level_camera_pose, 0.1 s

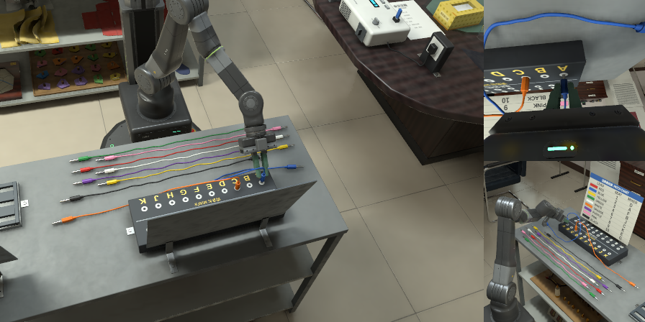R 201 1145 832, 24 69 -68, 94 0 33, 14. Base. Camera 1232, 9 79 60, 99 -12 0
R550786458524569432594500533014 B500500500

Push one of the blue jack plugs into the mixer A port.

R550791458524569432594500533000
